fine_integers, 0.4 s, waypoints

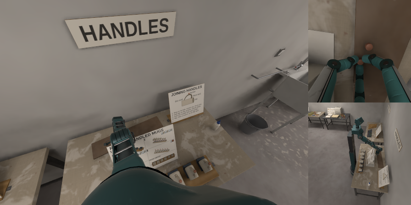R 512 83 30, 9 4 -100, 93 -36 7, 12, tips 0 -12 154, 13 8 153, -14 8 153. Base. Head -22 48. Camera 102 -29 892, 62 -25 -74, -37 -93 0
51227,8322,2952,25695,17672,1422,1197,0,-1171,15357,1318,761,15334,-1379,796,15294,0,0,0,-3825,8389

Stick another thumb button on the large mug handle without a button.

51198,8313,2877,25748,17715,1360,0,0,-471,14957,418,261,14834,-479,296,14794,16,1,12,-3781,8389
